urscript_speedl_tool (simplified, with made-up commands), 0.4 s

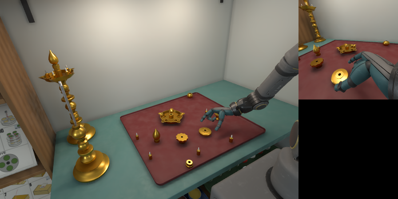R 230 474 605, -66 64 -40, -52 0 86, 49, tips 13 -3 104, 13 81 105, 5 37 62. Base. Camera 1378, -5 47 88, 100 10 0

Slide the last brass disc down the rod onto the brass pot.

speedl(in_tool([-0.019, 0.001, 0.086, 0.00, 0.00, 0.00]), a=5)
rq_move(112)
set_thumb([0.000, 0.005, 0.001])
set_index([-0.001, -0.003, 0.001])
set_middle([0.000, 0.000, 0.000])
set_base([0.000, 0.000, 0.000])
